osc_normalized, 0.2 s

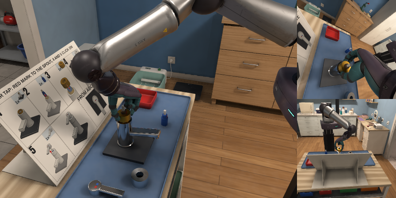R 603 15 139, 0 1 -100, -61 -79 -1, 33, tips 16 22 124, 24 71 125, 6 70 125, -10 42 56, -22 42 51. Base. Camera 477 631 614, 7 -83 -56, -100 -8 0

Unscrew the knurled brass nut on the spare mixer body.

[0.001, -0.003, 0.007, -0.005, 0.009, 0.642, 0.61, 0.000, 0.000, 0.000, 0.000, 0.000, 0.000, 0.000, 0.000, 0.000, 0.000, 0.000, 0.000, 0.000, 0.000, 0.000, 0.000, 0.000, 0.000]
